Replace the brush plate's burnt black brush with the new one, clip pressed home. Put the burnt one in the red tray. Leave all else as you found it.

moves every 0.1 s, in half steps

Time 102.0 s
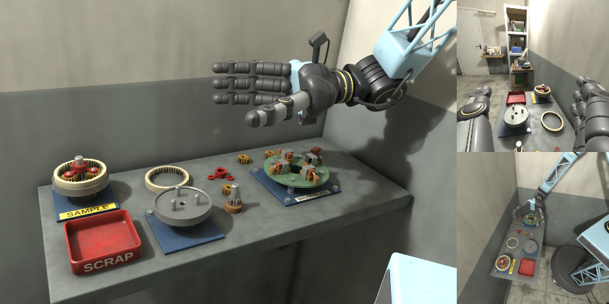C528 R506550398405507470470502595152t500408676i530590678m500590678r470590678e597447364

hold
Ri500503499r500503499
Ri500513494r500513494
Ri500520490r500520490
Ri500528482r500528482
Ri500522485r500522485
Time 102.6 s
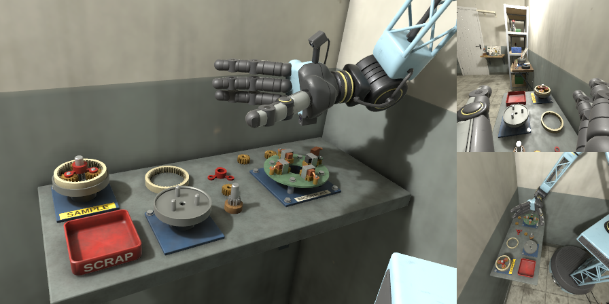C528 R506550398405507470470502595152t500407676i530613666m500590678r470613666e597447364

Ri500515489r500515489
Ri500507494r500507494
hold
Ri500501499r500501499
R505500497504500493500t500504500m500497500
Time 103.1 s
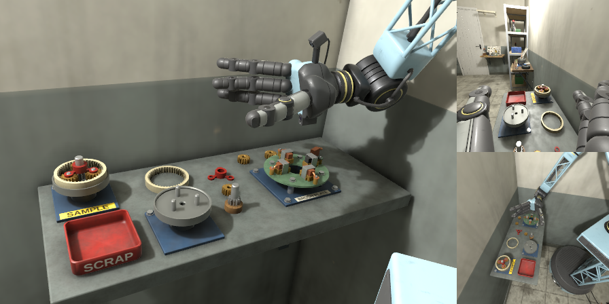C528 R506550398405507470470502595152t500407676i530621661m500590678r470621661e597447364

R515500494510502482500t500507500m500493500
R523496488516504471500t500510500m500490500
R530498485521504463500t500511500m500489500
R530498485524504457500t500510499m500490499
R530498485526504458500t500508499m500490499
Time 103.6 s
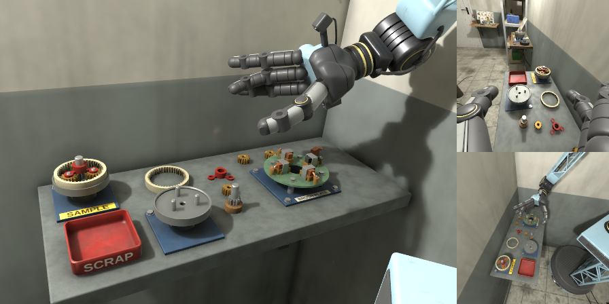C528 R513551395411541478473494596129t500422676i530623659m500574678r470623659e593432347

R532500485526504458500t500506499m500490499
R530500485525504456500t500506500m500489500
R530500485525504456500t500507500m500489500
R530500485525504456500t500508500m500488500
R533502490525504456500t500508500m500488500
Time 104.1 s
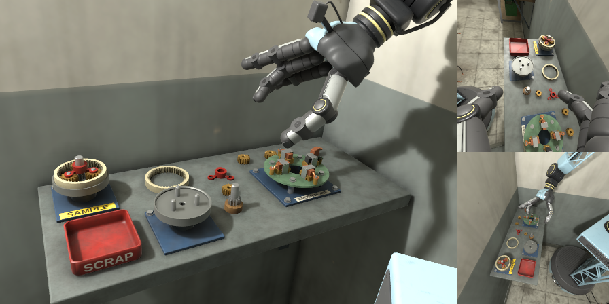C528 R522553392435575495473483595104t500431676i530623659m500558678r470623659e586417320

R532502493523502455500t500509500m500488500
R534506499521502454500t500509500m500488500
R536508505521502454500t500509500m500488500
R537510514519500456500t500509500m500488500
R538514525514498456500t500509500m500488500
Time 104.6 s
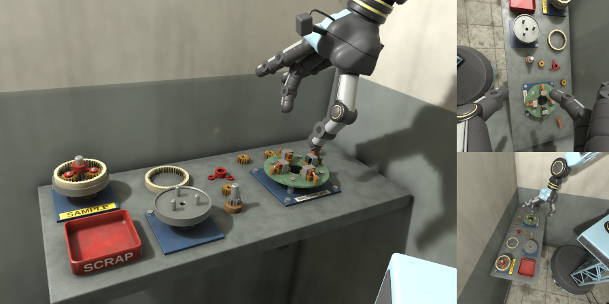C528 R533555393470595511466478591075t500443676i530623659m500540678r470623659e581412304

R542518539511498459500t500509500m500488500
R545522557506496462500t500510500m500488500
R548526571500496462500t500511500m500490500
R550530577497496463500t500512500m500496500
R546530572498496468500t500512500m500497500
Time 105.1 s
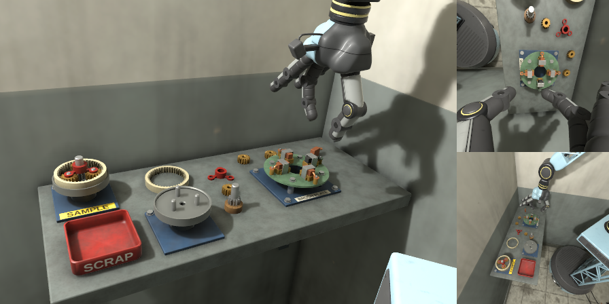C528 R547561410501599512456490589047t500457676i530623659m500527678r470623659e573416316

R535526554497496476500t500512500m500498500
R522522535499498483500t500512500
R511514516t500502500m500498500
Rt500513496i500499500m500479493r500499500
Rt500502500i500502498m500500501r500502498
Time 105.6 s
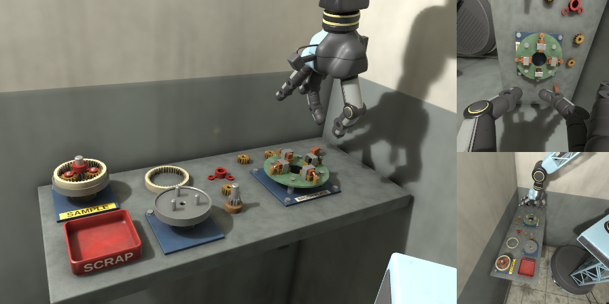C528 R551565417511599511454495589030t500468676i530622659m500521677r470622659e567421324

Rt500505500m500504501
R497508501
R493530508498500499500i500505496m500505501r500505496e480514523
R489552515
R486562518
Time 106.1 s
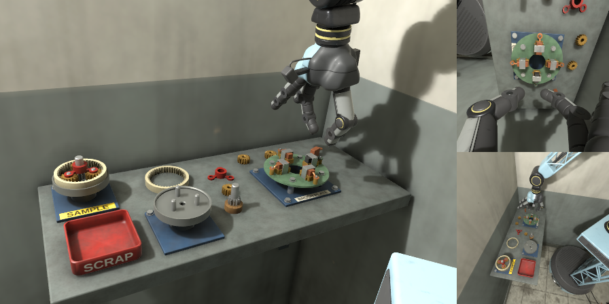C528 R549573419511599510455496589029t500472676i530624657m500525678r470624657e564424329

R489560513i500501499r500501499
R494552506502498501500
R497544503
R500536500
R501526498500500500500t500502500m500498500
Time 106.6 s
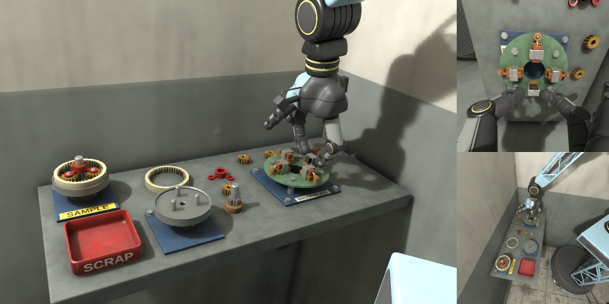C528 R548585421511599511454495589029t500473676i530625657m500525678r470625657e560430338

R500516500t500504500m500495500
Rt500504500
Rt500504500m500495500
R501500498t500504500m500500499
Rt500504501m500501500
Rt500504500
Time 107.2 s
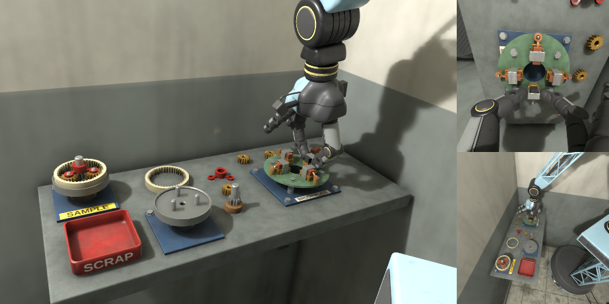C528 R548587420511599511454495589020t500479676i530625657m500523678r470625657e559431340

Rt500505500
Rt500510496i500498502m500483494r500498502
R500498500t500525488i500495505m500459479r500495505
R499490502t500538477i500493506m500443460r500493506
R500478500t500539475i500492507m500442457r500492507
R500460500t500541475i500492506m500442457r500492506
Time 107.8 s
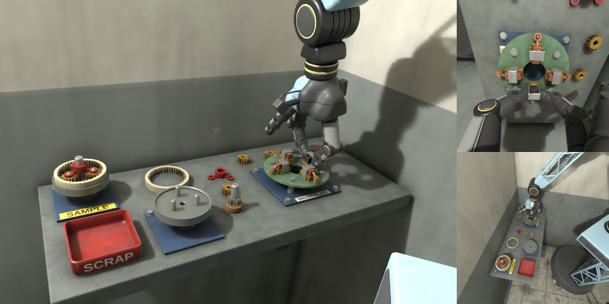C528 R548585421511599511454496589014t500482675i530619662m500520677r470619662e560430338

R500460500i500492506r500492506
R500478500t500539476i500492506r500492506
Ri500492505r500492505
hold
hold
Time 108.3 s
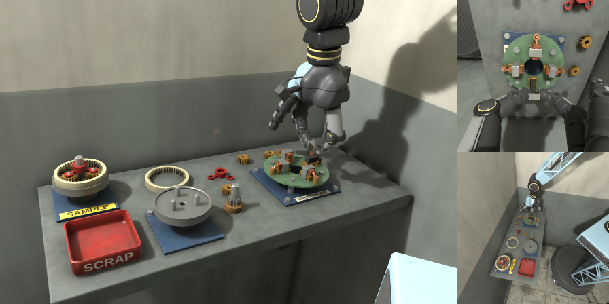C528 R548580421511599511454495589014t500483675i530606671m500520677r470606671e561428335

R524496518500488500500i500495502r500495502
R549496537500476500500i500494503r500494503
R568512550500468500500i500494503r500494503
R569530552502464501500i500493503r500493503
R546552534502476501500
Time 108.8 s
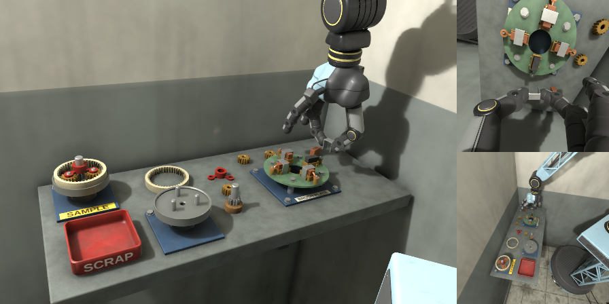C528 R561582430509599513435495576014t500483675i530599674m500520677r470599674e570430342

R518566510
R498558499
R498540499t500530484m500452471
R503520499t500511496m500481494
R501508498t500499500i500501500m500499500r500501500
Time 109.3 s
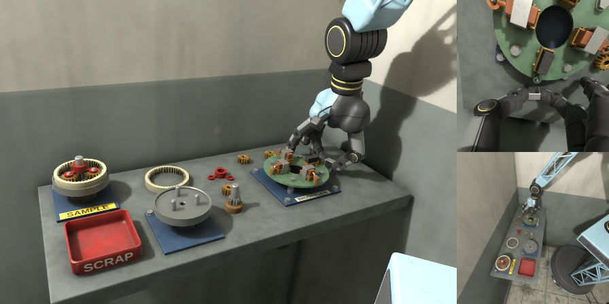C528 R563595431508599514433495574015t500482675i530595676m500521678r470595676e570436351

Rm500500499
Rm500500499
Rt500500499i500499500m500500499r500499500
Rt500498500i500499500m500501500r500499500
Rt500491500i500509495m500506500r500509495
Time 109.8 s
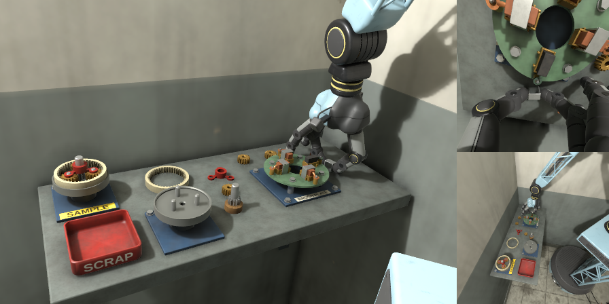C528 R563595431508599514433495574020t500480675i530595676m500523678r470595676e570436351

Rt500488500i500517491m500508500r500517491
Rt500490500i500517490m500506500r500517490
Rt500495500i500516489m500502500r500516489
R500498500t500499501i500514490m500499500r500514490
R500490500
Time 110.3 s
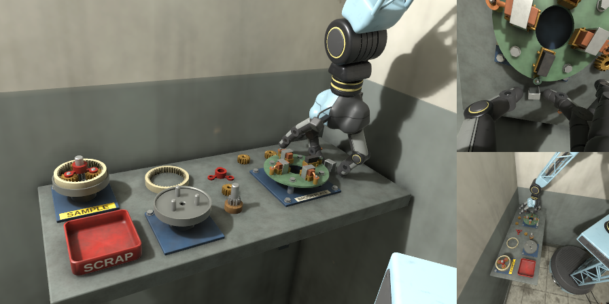C528 R563595431508599514433495574037t500469675i530618662m500530678r470618662e570436351

R500478500i500506495r500506495
R500454500i500502498r500502498
R495434496500502500500t500502500m500499500
R468438475498516499500t500505500m500496500
R440460453498532499500i500501499r500501499
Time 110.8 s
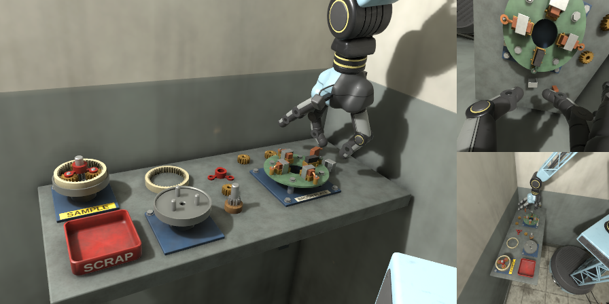C528 R560583429508599514436495577034t500471676i530624657m500528678r470624657e570430342

R430490450498534499500t500501500m500499500
R442514458500528500500t500505498i500498502m500493498r500498502
R470526476500518500500t500501500i500501500m500499500r500501500
R490526491t500505500m500497500
R498518499m500498501
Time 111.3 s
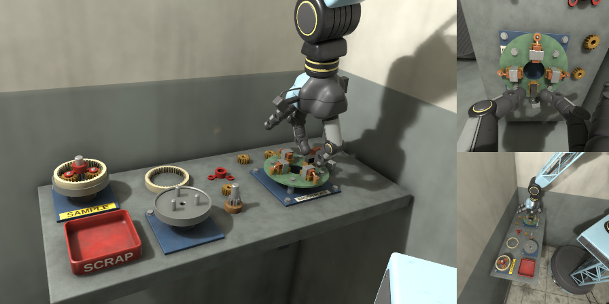C528 R548585421512599511454495589025t500475675i530625657m500523677r470625657e560430339

R502510501t500504501m500497501
Rt500505500m500496500
R500500500t500505500m500495500
Rt500505500i500501499m500495500r500501499
Rt500505500m500495500
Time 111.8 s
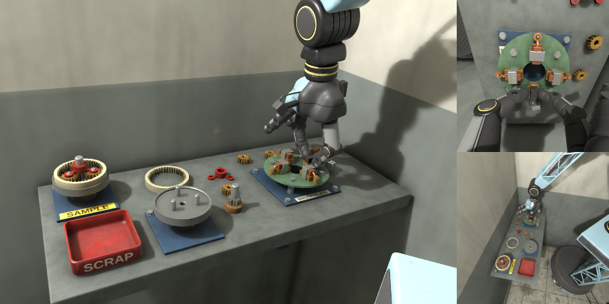C528 R548587421511599511454495589012t500482676i530624658m500518678r470624658e559431340

Rt500505500m500495500
Rt500503499i500501499m500495498r500501499
Rt500504498i500499501m500492497r500499501
Rt500506497i500498502m500490496r500498502
R500490500i500497502r500498502
